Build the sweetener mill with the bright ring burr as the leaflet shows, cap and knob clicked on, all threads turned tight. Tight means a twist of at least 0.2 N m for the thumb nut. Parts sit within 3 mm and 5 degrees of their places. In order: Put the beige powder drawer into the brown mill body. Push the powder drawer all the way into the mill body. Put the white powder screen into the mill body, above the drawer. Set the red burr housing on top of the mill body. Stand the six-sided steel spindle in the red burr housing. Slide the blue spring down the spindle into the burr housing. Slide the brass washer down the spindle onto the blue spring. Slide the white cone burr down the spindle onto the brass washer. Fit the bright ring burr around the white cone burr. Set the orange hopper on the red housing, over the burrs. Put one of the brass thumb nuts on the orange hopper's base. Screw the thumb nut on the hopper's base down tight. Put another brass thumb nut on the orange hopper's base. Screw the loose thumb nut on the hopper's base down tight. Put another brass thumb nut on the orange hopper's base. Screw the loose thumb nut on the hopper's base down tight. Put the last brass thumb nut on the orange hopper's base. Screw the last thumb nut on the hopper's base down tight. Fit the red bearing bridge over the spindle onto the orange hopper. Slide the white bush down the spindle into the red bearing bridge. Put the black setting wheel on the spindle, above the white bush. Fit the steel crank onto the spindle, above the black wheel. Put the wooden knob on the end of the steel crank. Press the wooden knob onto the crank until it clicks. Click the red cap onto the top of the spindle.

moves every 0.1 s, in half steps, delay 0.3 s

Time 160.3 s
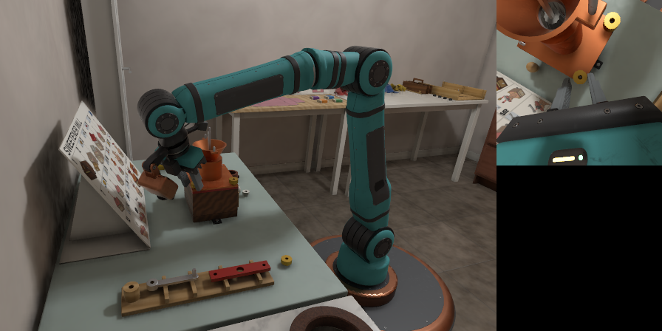C523 R470602446522590537587499450031

R501496527
R480498489
R470500459
R480500456
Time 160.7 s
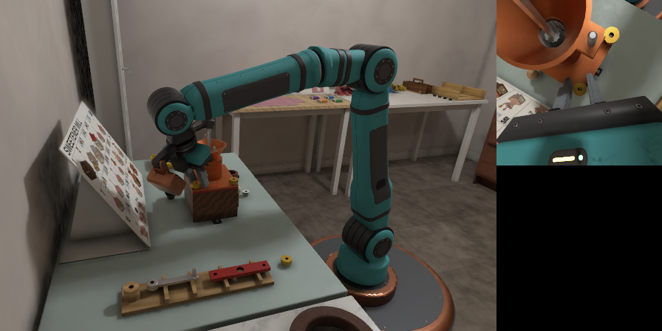C523 R474601451521591536587499451028

R500498475
R521498513501500502500
R533496541
R520496544
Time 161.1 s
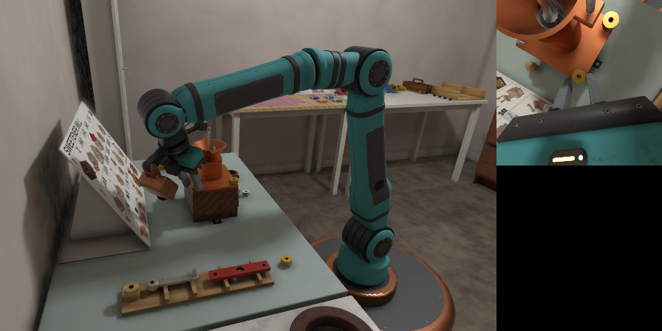C523 R470602446522591536587499450028

R503496526
R480498489
R470500460
R480498456
